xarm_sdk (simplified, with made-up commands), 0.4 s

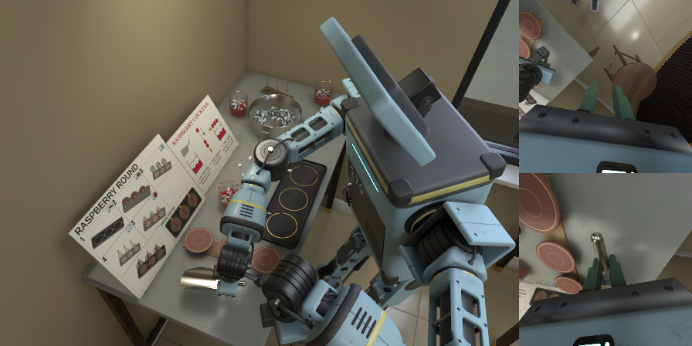R 501 75 923, 8 -24 -97, 29 94 -21, 15. L 415 332 1183, 0 0 -100, -1 100 0, 27. Base. Camera 529 609 1970, -15 -66 -74, -98 20 1
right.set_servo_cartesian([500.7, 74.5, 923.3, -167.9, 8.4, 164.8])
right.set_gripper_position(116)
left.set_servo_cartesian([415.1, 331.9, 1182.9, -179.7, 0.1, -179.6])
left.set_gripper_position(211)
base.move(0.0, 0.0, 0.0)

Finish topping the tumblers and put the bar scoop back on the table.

right.set_servo_cartesian([500.9, 74.4, 886.7, -167.9, 8.5, 164.8])
right.set_gripper_position(0)
left.set_servo_cartesian([415.2, 332.0, 1182.6, -179.7, 0.1, -179.6])
